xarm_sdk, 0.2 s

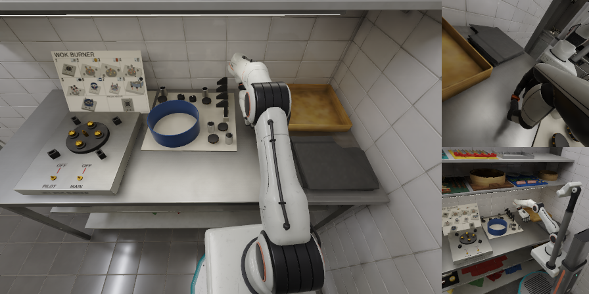R 649 -97 28, -1 -16 -99, -97 -25 5, 4, tips 24 47 155, 25 83 157, 9 62 99, -14 58 88, -30 57 80. Base. Camera 17 149 711, 60 -6 -80, -10 -100 0
arm.set_servo_cartesian([648.5, -97.3, 28.1, 177.0, -8.5, -75.2])
arm.set_gripper_position(24)
arm.move_thumb(24.4, 47.2, 154.6)
arm.move_index(25.4, 82.8, 157.0)
arm.move_middle(9.3, 62.0, 98.6)
arm.move_ring(-13.8, 57.8, 88.0)
arm.move_little(-30.3, 56.6, 79.6)
base.move(0.0, 0.0, 0.0)

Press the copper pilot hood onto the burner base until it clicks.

arm.set_servo_cartesian([599.1, -62.2, 31.5, 176.7, 7.1, -74.7])
arm.set_gripper_position(19)
arm.move_thumb(24.4, 48.3, 153.8)
arm.move_index(25.4, 81.6, 156.2)
arm.move_middle(9.3, 62.2, 101.1)
arm.move_ring(-13.8, 57.7, 89.9)
arm.move_little(-30.1, 56.4, 80.6)
